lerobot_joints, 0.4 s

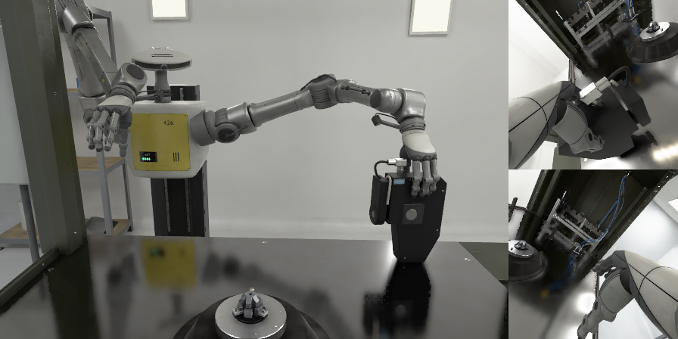R joints 155 33 -132 125 65 -46 131, 591 43 326, 34 0 -94, 94 0 34, 104, tips 9 -10 133, 25 112 135, 7 113 135, -11 113 131. L joints -31 111 22 72 122 -51 -16, 501 785 210, 0 0 -100, -100 -10 0, 52, tips 13 -19 134, 24 -87 136, 6 -88 135, -11 -87 131. Torso joints 610. Camera 1444 426 516, -96 -5 -27, -5 100 -1
{"right_j1.pos": 154.7, "right_j2.pos": 33.4, "right_j3.pos": -131.7, "right_j4.pos": 125.2, "right_j5.pos": 64.8, "right_j6.pos": -46.1, "right_j7.pos": 131.2, "right_grip.pos": 100, "right_thumb_x.pos": 8.8, "right_thumb_y.pos": -10.0, "right_thumb_z.pos": 133.1, "right_index_x.pos": 24.9, "right_index_y.pos": 112.3, "right_index_z.pos": 134.9, "right_middle_x.pos": 6.5, "right_middle_y.pos": 112.7, "right_middle_z.pos": 135.3, "right_ring_x.pos": -11.4, "right_ring_y.pos": 113.1, "right_ring_z.pos": 131.3, "left_j1.pos": -30.9, "left_j2.pos": 111.3, "left_j3.pos": 21.6, "left_j4.pos": 72.2, "left_j5.pos": 122.0, "left_j6.pos": -51.2, "left_j7.pos": -15.9, "left_grip.pos": 50, "left_thumb_x.pos": 13.4, "left_thumb_y.pos": -18.7, "left_thumb_z.pos": 133.8, "left_index_x.pos": 24.5, "left_index_y.pos": -86.7, "left_index_z.pos": 135.6, "left_middle_x.pos": 6.2, "left_middle_y.pos": -87.7, "left_middle_z.pos": 135.3, "left_ring_x.pos": -11.1, "left_ring_y.pos": -87.2, "left_ring_z.pos": 131.3, "t1.pos": 610.4}

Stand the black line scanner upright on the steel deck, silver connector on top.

{"right_j1.pos": 154.7, "right_j2.pos": 33.4, "right_j3.pos": -131.7, "right_j4.pos": 125.2, "right_j5.pos": 64.8, "right_j6.pos": -46.1, "right_j7.pos": 131.2, "right_grip.pos": 100, "right_thumb_x.pos": 8.8, "right_thumb_y.pos": -9.9, "right_thumb_z.pos": 133.1, "right_index_x.pos": 24.9, "right_index_y.pos": 112.2, "right_index_z.pos": 134.9, "right_middle_x.pos": 6.5, "right_middle_y.pos": 112.7, "right_middle_z.pos": 135.4, "right_ring_x.pos": -11.4, "right_ring_y.pos": 113.0, "right_ring_z.pos": 131.4, "left_j1.pos": -31.0, "left_j2.pos": 111.3, "left_j3.pos": 21.6, "left_j4.pos": 72.2, "left_j5.pos": 122.2, "left_j6.pos": -51.1, "left_j7.pos": -15.9, "left_grip.pos": 47, "left_thumb_x.pos": 12.4, "left_thumb_y.pos": -15.7, "left_thumb_z.pos": 133.8, "left_index_x.pos": 24.7, "left_index_y.pos": -79.7, "left_index_z.pos": 135.6, "left_middle_x.pos": 6.2, "left_middle_y.pos": -80.0, "left_middle_z.pos": 135.4, "left_ring_x.pos": -11.1, "left_ring_y.pos": -80.2, "left_ring_z.pos": 131.3, "t1.pos": 610.4}
